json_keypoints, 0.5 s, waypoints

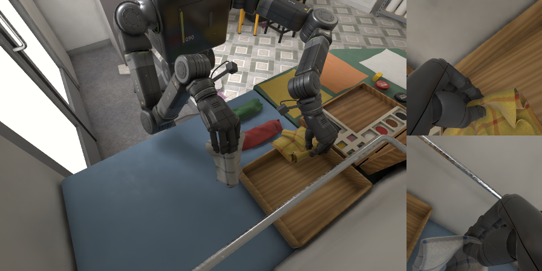R 528 -172 232, 45 -3 -89, 89 -7 45, 0, tips 15 37 125, 21 51 126, 4 49 126, -13 47 121, -27 49 109. L 627 105 93, 18 0 -98, -98 0 -18, 0, tips 16 -38 126, 22 -53 126, 3 -50 127, -13 -47 122, -28 -49 109. Base. Camera 719 -367 663, -50 29 -82, 53 85 -2
{"right": {"points": [474.2, -168.0, 338.8, 519.6, -171.2, 227.3, 537.3, -172.5, 236.4], "thumb": [14.8, 36.6, 125.2], "index": [20.9, 50.6, 125.7], "middle": [4.0, 48.8, 125.7], "ring": [-12.7, 46.8, 121.3], "little": [-27.1, 49.0, 109.0]}, "left": {"points": [605.0, 105.1, 211.2, 616.8, 105.2, 91.3, 636.5, 105.2, 94.9], "thumb": [15.7, -37.5, 125.8], "index": [22.3, -53.4, 126.5], "middle": [3.2, -50.0, 127.1], "ring": [-12.7, -46.9, 121.7], "little": [-27.6, -49.1, 109.5]}, "base": [0.0, 0.0, 0.000]}

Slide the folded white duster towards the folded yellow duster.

{"right": {"points": [474.2, -168.5, 338.6, 519.8, -171.6, 227.2, 537.5, -172.9, 236.3], "thumb": [15.5, 46.6, 122.0], "index": [20.2, 44.4, 124.0], "middle": [3.8, 45.9, 123.7], "ring": [-12.7, 46.7, 121.2]}, "left": {"points": [675.5, 106.3, 182.0, 678.3, 106.1, 61.6, 698.2, 106.1, 63.7], "thumb": [17.0, -58.6, 118.1], "index": [20.5, -42.0, 122.2], "middle": [4.4, -42.1, 123.0], "ring": [-12.7, -46.8, 121.7], "little": [-27.5, -49.6, 109.5]}}
